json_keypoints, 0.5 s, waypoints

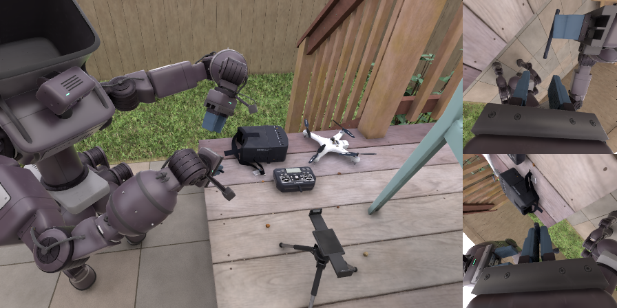R 778 157 945, -15 76 -63, -12 -65 -75, 7. L 704 238 1014, -1 -58 -82, 0 -82 58, 35. Camera 1159 -308 1483, -44 64 -63, 81 59 2
{"right": {"points": [796.5, 65.2, 1020.2, 779.9, 165.4, 954.9, 776.6, 148.1, 934.6]}, "left": {"points": [705.2, 307.4, 1111.9, 704.3, 215.7, 1029.8, 704.6, 260.7, 998.0]}}

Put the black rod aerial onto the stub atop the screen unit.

{"right": {"points": [791.9, 57.9, 1030.9, 765.7, 163.7, 979.2, 765.7, 150.5, 958.3]}, "left": {"points": [706.0, 265.6, 1109.9, 705.1, 173.9, 1027.8, 705.4, 218.8, 996.0]}}
